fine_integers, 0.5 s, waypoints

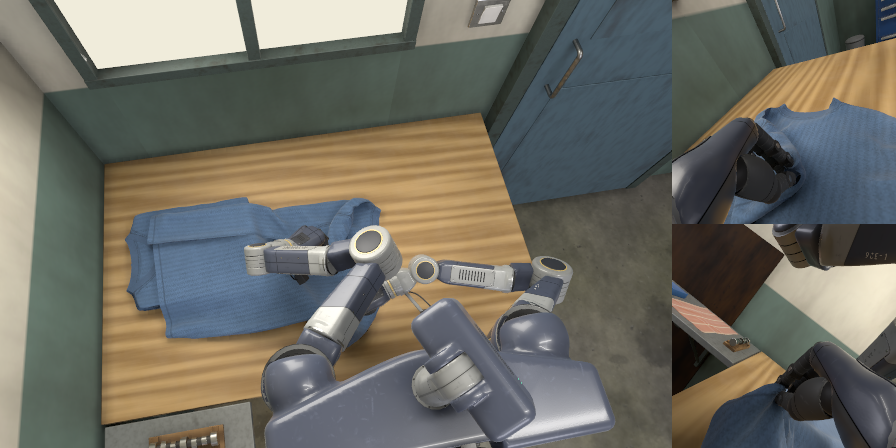R 235 100 127, -17 62 -77, -20 74 64, 0, tips 13 44 124, 22 54 127, 3 46 124, -12 47 122, -28 48 109. L 442 109 51, -7 -34 -94, -64 73 -22, 0, tips 14 -38 124, 21 -52 126, 5 -49 125, -12 -47 121, -28 -49 109. Base. Camera 0 174 1314, 38 -8 -92, -17 -98 2
23508,9989,12701,3732,-28450,-10342,0,1265,4402,12361,2184,5418,12678,266,4615,12351,-1241,4720,12184,-2751,4844,10873,44214,10878,5054,9898,-27561,4438,0,1427,-3784,12400,2142,-5202,12617,473,-4896,12541,-1226,-4670,12138,-2790,-4939,10934,0,0,0

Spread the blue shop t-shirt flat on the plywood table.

23509,9999,12712,3732,-28446,-10344,0,2014,7893,10366,1839,2877,11451,502,3832,11901,-1241,4722,12187,-2749,4839,10873,42268,10847,2944,9657,-27477,4578,0,2044,-7491,10422,1867,-2759,11406,513,-3800,11957,-1226,-4663,12138,-2782,-4936,10935,-4,-26,-1
